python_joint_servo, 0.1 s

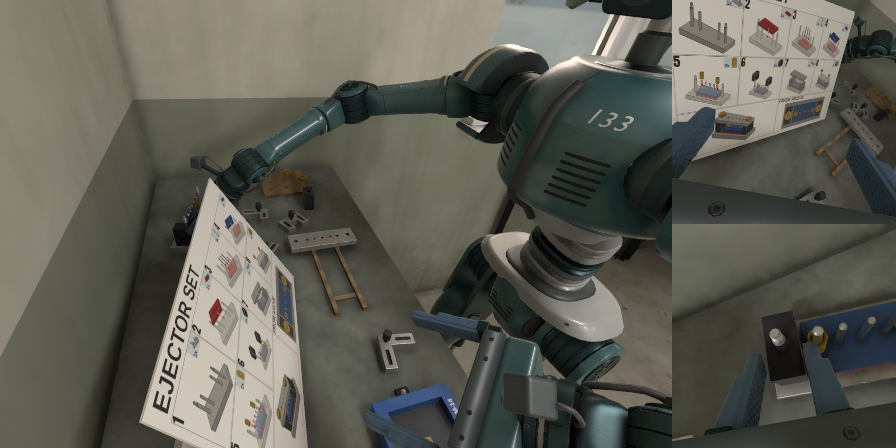R joints 71 45 -92 68 -133 40 57, 673 -361 925, 66 -12 -74, -19 -98 0, 33. L joints 1 42 6 128 -97 63 -12, 429 189 1093, 52 -75 -40, -71 -64 28, 110. Torso joints 483. Base. Camera 583 357 1424, -28 -76 -58, -95 30 7
right.servo_j([1.239, 0.784, -1.607, 1.184, -2.326, 0.702, 0.998])
right.gripper.move(0.033)
left.servo_j([0.021, 0.731, 0.107, 2.228, -1.688, 1.100, -0.208])
left.gripper.move(0.110)
torso.move(0.483)
base.move(0.000, 0.000, 0.000)

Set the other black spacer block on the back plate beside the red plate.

right.servo_j([1.249, 0.791, -1.604, 1.197, -2.319, 0.714, 0.992])
